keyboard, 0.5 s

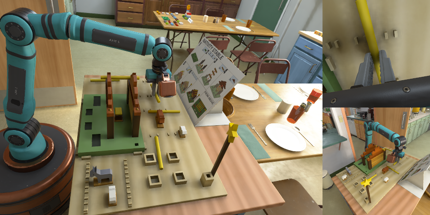R 50 558 850, 0 100 1, 96 0 27, 13. Base. Camera 1530, 8 60 80, 99 -14 0

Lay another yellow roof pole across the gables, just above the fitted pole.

> a44 r107 s45 q30 x13
